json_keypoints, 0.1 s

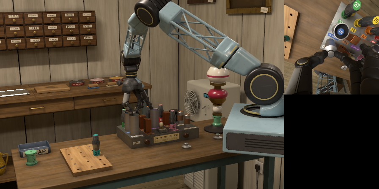R 702 -370 192, -2 -5 -100, -40 -91 5, 17, tips 0 -23 175, 30 95 176, 0 17 177, -30 101 174. Base. Camera 44 1346 669, 33 -92 -21, -94 -33 -3
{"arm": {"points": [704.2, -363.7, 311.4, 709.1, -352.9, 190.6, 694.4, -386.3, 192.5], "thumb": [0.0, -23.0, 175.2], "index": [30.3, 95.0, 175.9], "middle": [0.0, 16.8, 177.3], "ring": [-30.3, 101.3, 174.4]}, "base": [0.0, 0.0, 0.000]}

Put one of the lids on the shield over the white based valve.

{"arm": {"points": [704.6, -363.6, 305.0, 706.3, -359.7, 184.6, 697.7, -379.3, 185.8], "thumb": [0.0, -9.3, 170.3], "index": [30.3, 95.1, 175.8], "middle": [0.0, -3.3, 169.1], "ring": [-30.3, 107.6, 169.6]}}
